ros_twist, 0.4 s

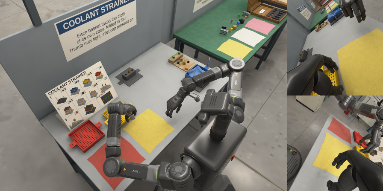R 334 -149 98, 0 0 -100, 21 98 0, 42, tips 15 18 124, 24 75 125, 6 75 125, -10 40 66, -21 39 60. L 514 68 94, 0 0 -100, -18 98 0, 41, tips 15 -19 125, 24 -75 125, 6 -75 125, -10 -40 67, -22 -39 60. Base. Camera -79 569 1188, 46 -48 -75, -72 -69 0

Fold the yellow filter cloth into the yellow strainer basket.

right_twist: {linear: {x: -0.018, y: 0.138, z: -0.038}, angular: {x: 0.00, y: -0.01, z: 0.20}}
right_gripper: {position: 0.043}
right_thumb: {thumb_x: 0.000, thumb_y: 0.000, thumb_z: 0.000}
right_index: {index_x: 0.000, index_y: 0.000, index_z: 0.000}
right_middle: {middle_x: 0.000, middle_y: 0.000, middle_z: 0.000}
right_ring: {ring_x: 0.000, ring_y: 0.000, ring_z: 0.000}
right_little: {little_x: 0.000, little_y: 0.000, little_z: 0.000}
left_twist: {linear: {x: 0.001, y: -0.055, z: -0.034}, angular: {x: 0.00, y: 0.00, z: -0.16}}
left_gripper: {position: 0.042}
left_thumb: {thumb_x: 0.000, thumb_y: 0.000, thumb_z: 0.000}
left_index: {index_x: 0.000, index_y: 0.000, index_z: 0.000}
left_middle: {middle_x: 0.000, middle_y: 0.000, middle_z: 0.000}
left_ring: {ring_x: 0.000, ring_y: 0.000, ring_z: 0.000}
left_little: {little_x: 0.000, little_y: 0.000, little_z: 0.000}
cmd_vel: {linear: {x: 0.000, y: 0.000}, angular: {z: 0.000}}
